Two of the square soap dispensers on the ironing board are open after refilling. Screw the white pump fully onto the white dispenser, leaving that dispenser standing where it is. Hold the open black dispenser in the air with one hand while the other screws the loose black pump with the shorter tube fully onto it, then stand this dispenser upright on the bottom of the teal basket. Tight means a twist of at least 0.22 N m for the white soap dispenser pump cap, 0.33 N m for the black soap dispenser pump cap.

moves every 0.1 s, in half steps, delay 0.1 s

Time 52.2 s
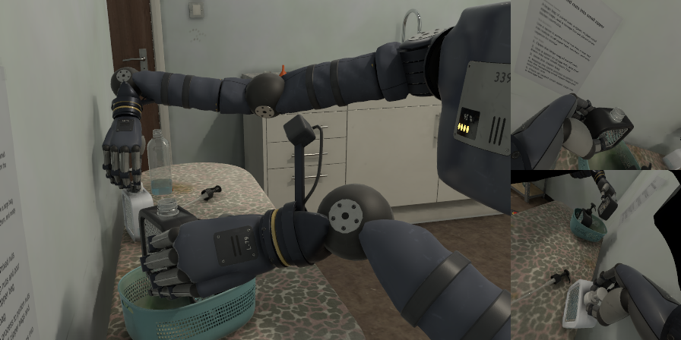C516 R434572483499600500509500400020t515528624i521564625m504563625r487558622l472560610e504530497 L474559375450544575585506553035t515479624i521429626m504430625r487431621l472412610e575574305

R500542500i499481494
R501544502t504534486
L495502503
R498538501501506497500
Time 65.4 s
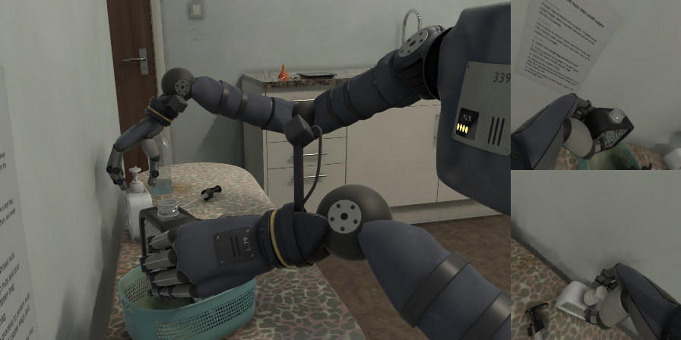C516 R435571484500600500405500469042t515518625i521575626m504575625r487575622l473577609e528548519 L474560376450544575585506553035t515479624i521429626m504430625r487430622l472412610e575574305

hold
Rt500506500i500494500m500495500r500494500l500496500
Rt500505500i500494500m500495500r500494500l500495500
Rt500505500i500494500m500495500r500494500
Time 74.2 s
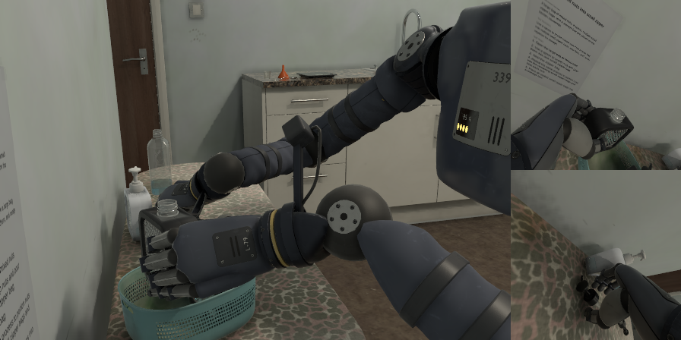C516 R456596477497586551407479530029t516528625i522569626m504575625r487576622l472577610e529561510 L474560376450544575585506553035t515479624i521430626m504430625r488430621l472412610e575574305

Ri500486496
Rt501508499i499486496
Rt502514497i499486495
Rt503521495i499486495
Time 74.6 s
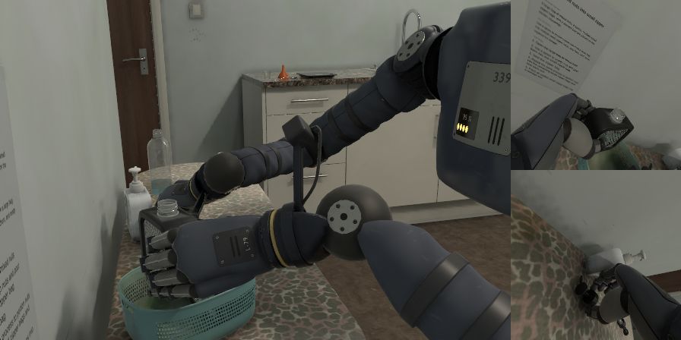C516 R456595477497586551407479530028t515526626i523564624m504575625r487576622l472577610e529561510 L474560376450544575585506553035t515479624i521430626m504430625r488430621l472412610e575574305

Rt503524494
Rt504526493
Rt505526493
hold
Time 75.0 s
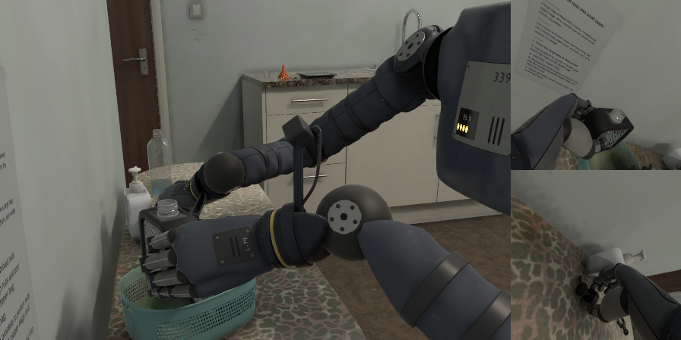C516 R456595477497586551407479530025t513532625i524568625m504575625r487576622l472577610e529561510 L474560376450544575585506553035t515479624i521430626m504430625r488430621l472412610e575574305

hold
R504472498
R506442495
R511420486496500500500
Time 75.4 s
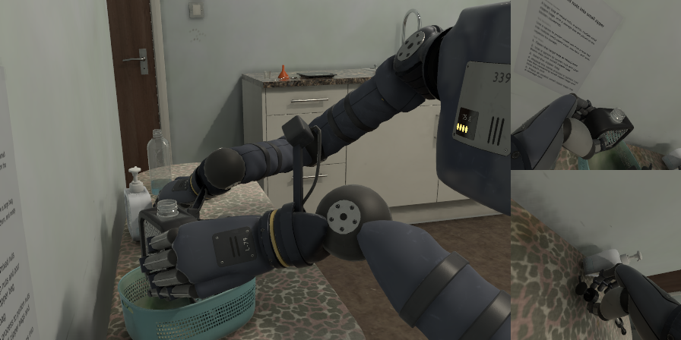C516 R457589476497586551407479530024t513532625i524568625m504575625r487576622l472577610e528560510 L474560376450544575585505553035t515479624i521430626m504430625r488430621l472412610e575574305

R517412471490498498500
R515414454481496498500e472482485
R510418441470496498500e466476482
R509422435465496498500e456450493
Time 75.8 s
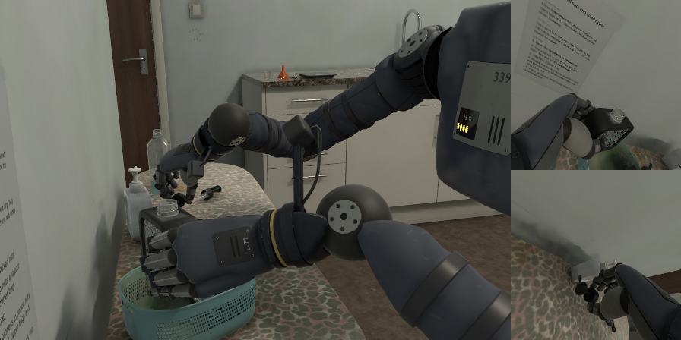C516 R460569465497594534406485531024t513532625i524569625m504575625r487576622l472577610e522555508 L474560376450544575585506553035t515479624i521430626m504430625r488430621l472412610e575574305

R510424432465494498500e455432501
R510426432464494496500e461442495
R509430430461494498500e469458487
R509436426458494497500e473462487 Lt503465488r500504499
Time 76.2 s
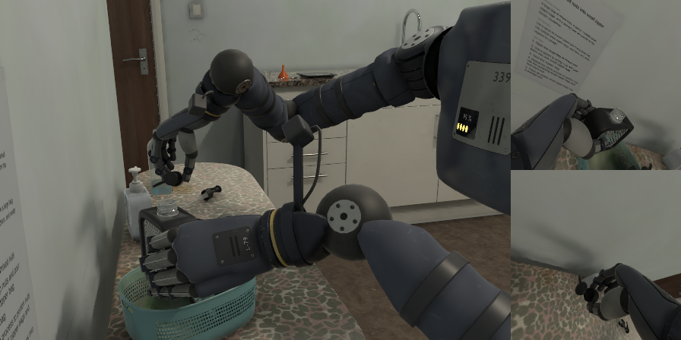C516 R462556450497599511405494529024t513532625i524569625m504575625r487576622l472577610e514543506 L474560376450544575585506553035t515479624i521430626m504430625r488430621l472412610e575575305

R508438424458492497500e475456491
R510440423458492497500e478448498
R510442423458492497500e482446500
R510442423458494497500e485454497
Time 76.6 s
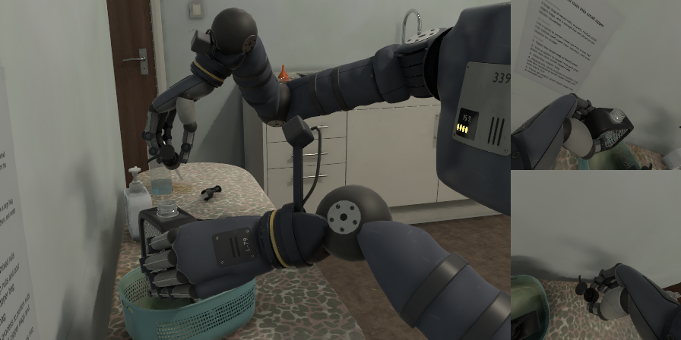C516 R464543432500598480403505523024t513532625i524569625m504575625r487576622l472577610e509533504 L474560376450544575585506553035t515479624i521430626m504430625r487430621l472412610e575575305

R510444423456494498500e486476487
R509444421456492498500e486496478
R509446421458492497500
R510448418456492498500
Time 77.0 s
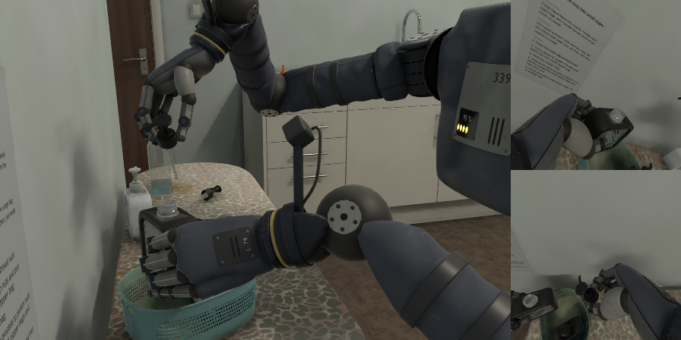C516 R467530414504587451402513516024t513532625i524569625m504575625r487576622l472577610e505530499 L474560376450544575585506553035t515479624i521430626m504430625r487430621l472412610e575575305

R510454416456494498500
R510462416453494497500
R509468417453492497500
R508476428461494498500
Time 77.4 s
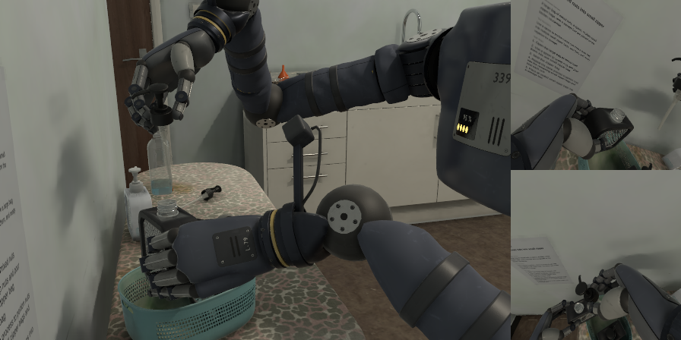C516 R469520394509565425402519504024t513532625i524569625m504575625r487576622l472577610e503536490 L474560376450544575585506553035t515479624i521430626m504430625r487430621l472412610e575575305

R507482440468496499500
R505486457478496500500
R504490473485498501500
R502494486491498500500
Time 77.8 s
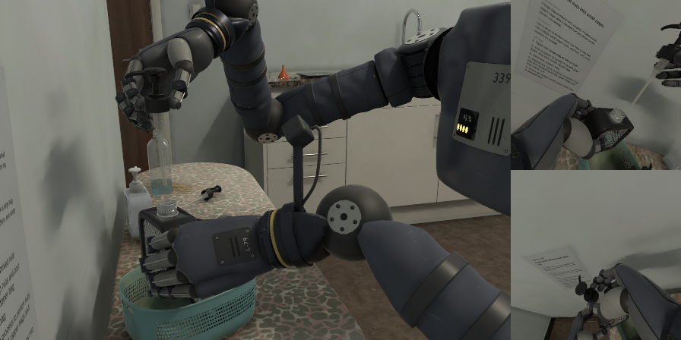C516 R471516384512551415402520498024t513532625i524569625m504575625r487576622l472577610e503541485 L474560376450544575585506553035t515479624i521430626m504430625r487430621l472412610e575575305

R501498493
hold
hold
hold
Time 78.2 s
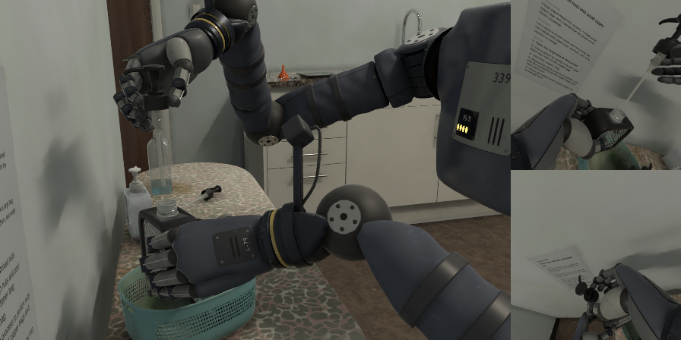C516 R471516383513549414402520497024t513532625i524569625m504575625r487576622l472577610e503542484 L474560376450544575585506553035t515479624i521430626m504430625r487430621l472412610e575575305

Rt502501498m500512501r501514500l503502500
Rt502497498m500515502r501515501l502513497
Rt502495498m500515501r500515500l501513497
Rt503503498m500515500r500515498l499512497
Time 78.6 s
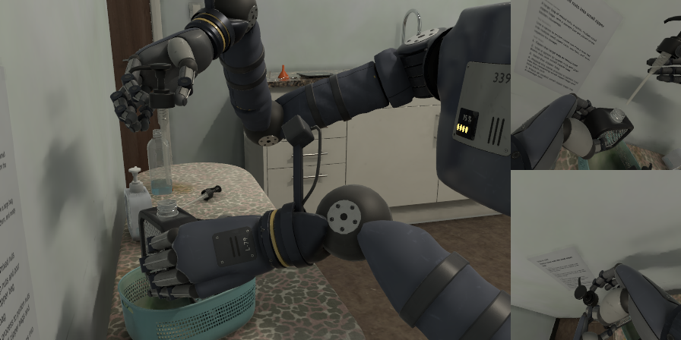C516 R471516383513549414402520497038t513521625i523559623m504590627r488591623l474588607e503542484 L474560376450544575585506553035t515479624i521430626m504430625r487430621l472412610e575575305

Rt504515497i499490496m500515499r499515498l498511497
Rt504519497m500515498r499512498
Ri499490496m500514498r500508499l499507497
Rm500510498r500506499l499506498
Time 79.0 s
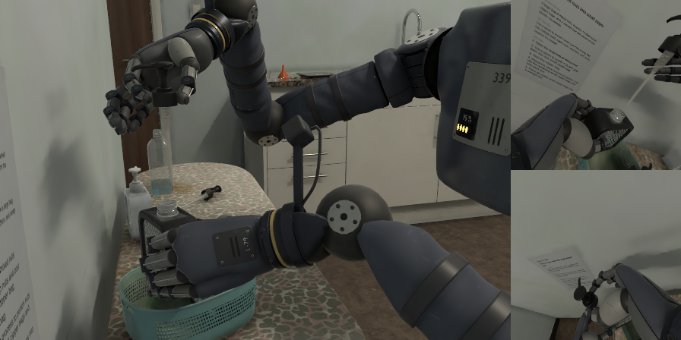C516 R471516383513549414402520497048t514523625i523560623m504612625r487608620l472600604e503542484 L474560376450544575585506553035t515479624i521430626m504430625r487430621l472412610e575575305

hold
hold
R498508501
R496516500 L502498499501500497500
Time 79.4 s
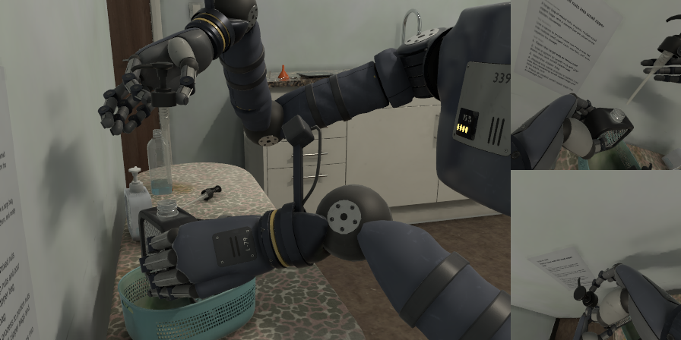C516 R471517383513549414402520497049t513523625i524560623m504615624r487611620l472604603e503542484 L474560376450544575585506553035t515479624i521430626m504430625r487430621l472412610e575575305

R496516500503500501500
R496514500
R498512501 L501500502
R498512501
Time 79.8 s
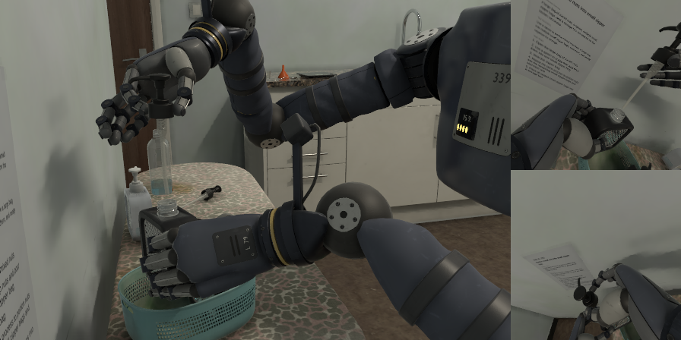C516 R470520383513550415402520497049t513523625i524560623m504615624r487611620l472604603e504544485 L474559376451544575585504553035t515479624i521430626m504430625r487430621l472412610e574574305

R500516500
R500524500
R503536501
R501548502
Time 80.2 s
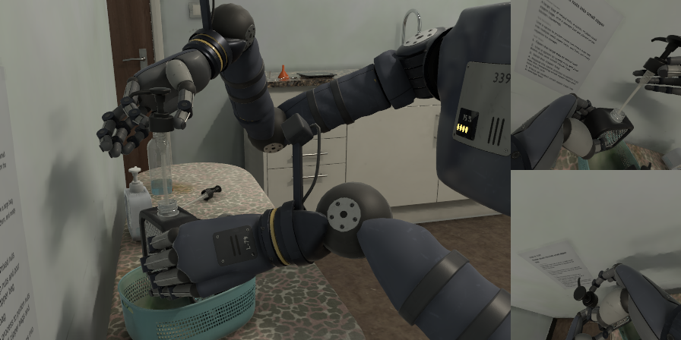C516 R470526383513551415402520497049t514523625i524560623m504615624r487611620l472604603e506547486 L474559376451544575585504553035t515479624i521430626m504430625r487430621l472412610e574574305

R500554500e519526515
R500556500e520526517
R500556500
R500550500
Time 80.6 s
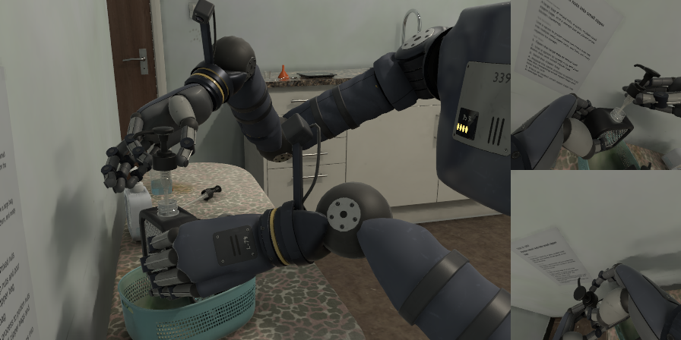C516 R469538383513551415402520497049t513523625i524560623m504615624r487611620l472604603e510553489 L474560376451544575585504553035t515479624i521430626m504430625r487430621l472412610e574574305

R500538500
R503526501
R502516499
R500510500
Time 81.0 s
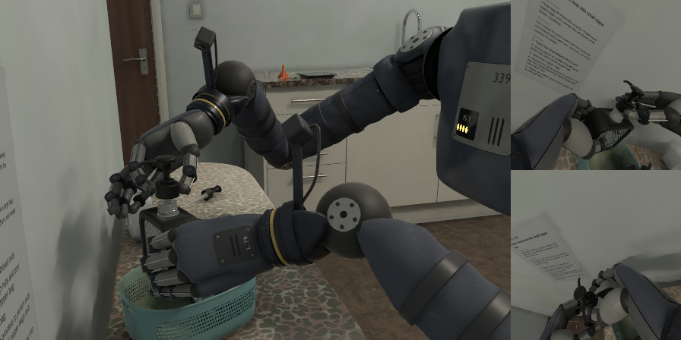C516 R470544383512550415402520497049t514523625i524560623m504615624r487611620l472604603e513557490 L474559376451544575585504553035t515479624i521430626m504430625r487430621l472412610e574574305

hold
hold
hold
R498504501
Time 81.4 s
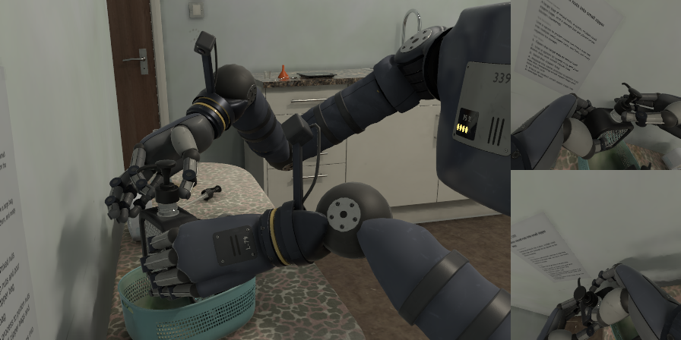C516 R469545383513551415402520497049t514523625i524560623m504615624r487611620l472604603e513557490 L474559376451544575585504553035t515479624i521430626m504430625r487430621l472412610e574574305

R495508503501500497500
R496512502
R498512501
R500510500
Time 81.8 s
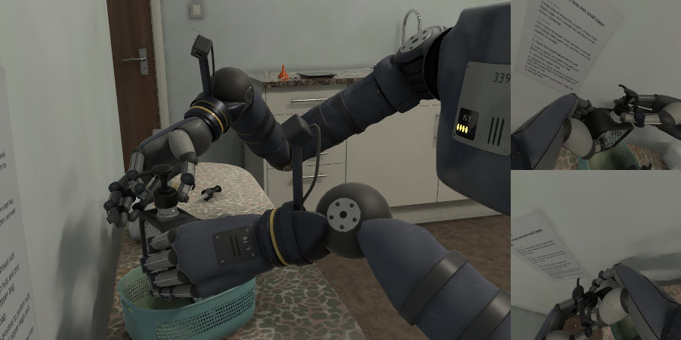C516 R469547383513551415402521497049t514523625i524560623m504615624r487611620l472604603e514558491 L474560376451544575585504553035t515479624i521430626m504430625r487430621l472412610e574574305

R502504499
hold
R504500500
hold
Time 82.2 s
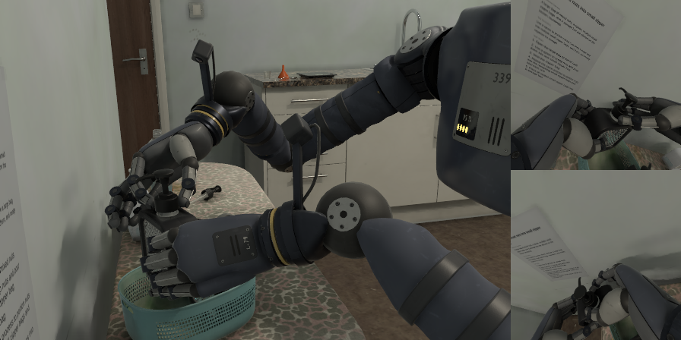C516 R469548383513551415402521497049t514523625i524560623m504615624r487611620l472604603e514558491 L474559376451544575585504553035t515479624i521430626m504430625r487430621l472412610e574574305

hold
Lt502465488r500503500
R500502500
hold
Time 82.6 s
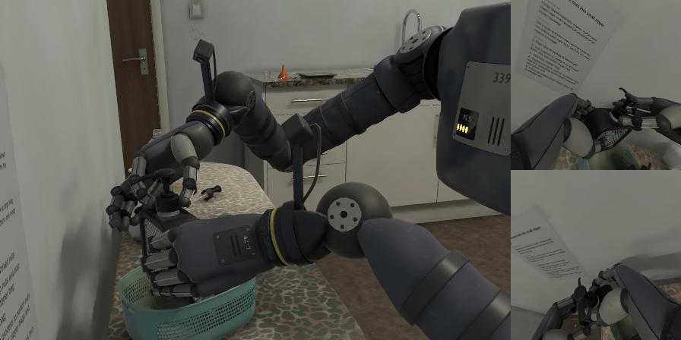C516 R469548383513551415402521497049t514523625i524560623m504615624r487611620l472604603e514558491 L474560376451544575585504553035t515479624i521430626m504430625r487430622l472412610e574574305

R498502501
Lr501505499
R500502500
hold
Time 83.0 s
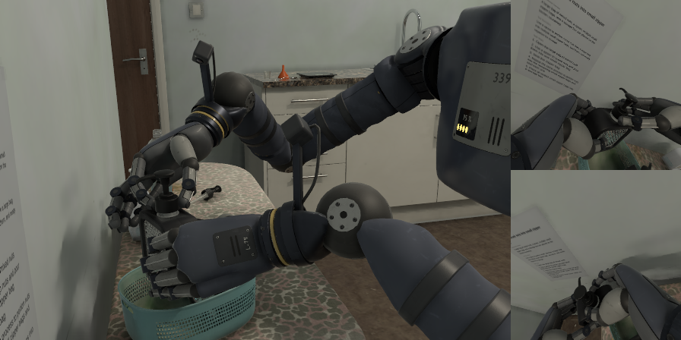C516 R469548384513551415402521497049t514523625i524560623m504615624r487611620l472604603e514558491 L474560376451544575585504553035t515479624i521430626m504430625r488430622l472412610e574574305

hold
Rt499493500i500504499r500503499l499505497
Rt499487499i499507499
Rt498483498i498507499
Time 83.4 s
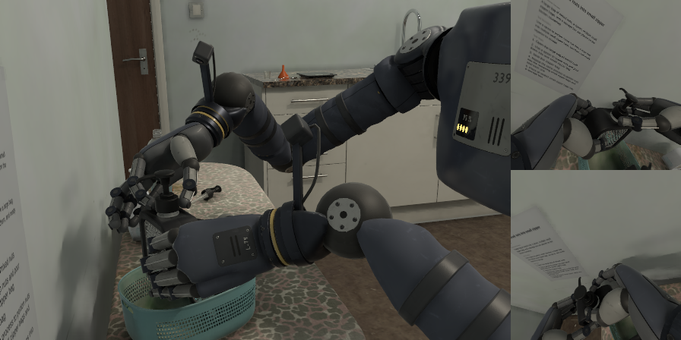C516 R469548384513551415402521497060t513514624i523565622m504615624r487613619l471608600e514558491 L474559376451544575585504553035t515479624i521430626m504430625r488430622l472412610e574574305

Rt500493499i499508500r500501500
Rt501504500i500513502
Rt502509501i500509502
Ri499504502
